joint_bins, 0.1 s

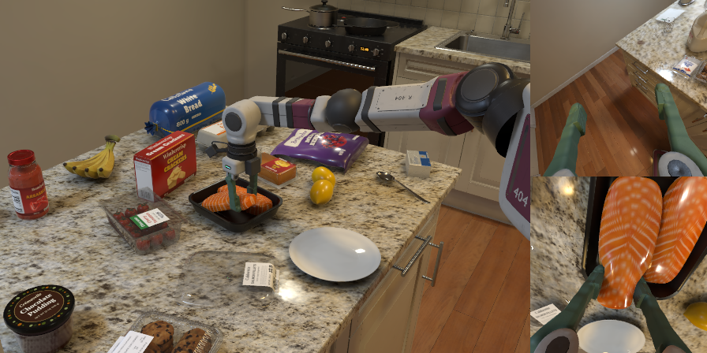R joints 40 56 20 -136 84 12, 442 -548 66, -2 3 -100, -81 -59 0, 36. L joints 52 127 144 -80 80 75, 305 300 456, 77 29 -57, 32 -95 -5, 100. Torso joints 889. Camera 606 526 709, -17 -87 -47, -98 19 2

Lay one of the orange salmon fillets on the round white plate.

119 129 143 135 135 134 82 128 128 128 128 128 128 255 128
